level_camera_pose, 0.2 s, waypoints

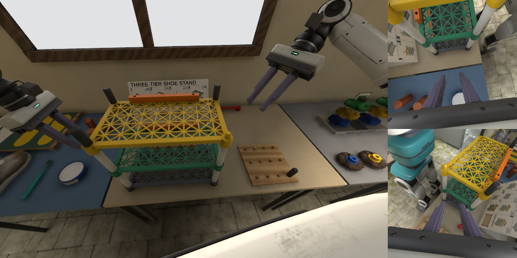R 202 246 343, -55 76 -34, -53 -1 85, 40. L -411 367 286, 26 96 1, 6 0 -100, 38. Base. Head -15 47. Camera 586, 0 73 68, 100 0 0
R550561336445576466447499585040 L397592322526596501506500400038 B500500500 E500500

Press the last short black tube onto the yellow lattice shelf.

R559570332446577464445501584040
